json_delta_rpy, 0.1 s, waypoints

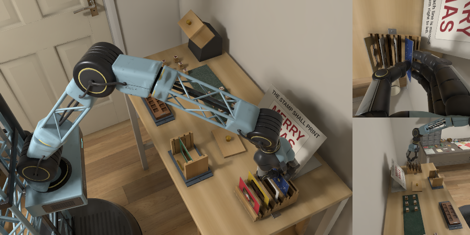R 830 -272 143, 29 6 -95, 94 19 30, 0, tips 0 -12 176, 30 10 178, 0 10 178, -30 10 178. Base. Camera 436 -848 1163, 9 66 -75, 97 -22 -7

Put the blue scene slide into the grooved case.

{"arm": {"position": {"x": 1.4, "y": 0.2, "z": 10.9}, "rotation": {"roll": -1.3, "pitch": 6.5, "yaw": -0.1}, "thumb": {"thumb_x": 0.0, "thumb_y": 6.4, "thumb_z": -3.1}, "index": {"index_x": 0.0, "index_y": -3.7, "index_z": -1.1}, "middle": {"middle_x": 0.0, "middle_y": -3.7, "middle_z": -1.1}, "ring": {"ring_x": 0.0, "ring_y": -2.8, "ring_z": -1.1}}, "base": {"forward": -0.3, "left": 0.0, "turn_left": 0.0}}
